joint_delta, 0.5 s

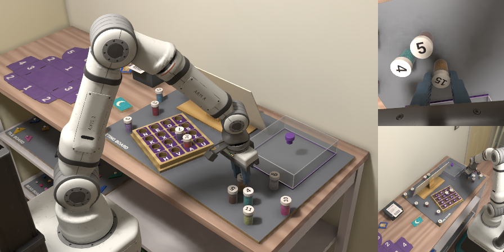R joints 35 16 123 6 34 -30, 437 -243 63, 14 -2 -99, 16 99 0, 28. Torso joints 434. Base. Camera -397 -885 996, 57 58 -58, 68 -73 -5

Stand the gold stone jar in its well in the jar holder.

R441454501481541576496 B500500500
